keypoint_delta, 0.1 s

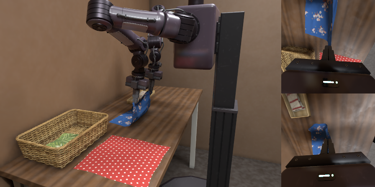R 54 336 1214, -14 99 6, 91 15 -39, 2. L -37 334 1001, -15 99 6, 91 16 -39, 0. Base. Camera 489, -1 29 96, 100 3 0

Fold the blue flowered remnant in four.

R511519495506501497514500493 L511518495508501498516504494 B500500500
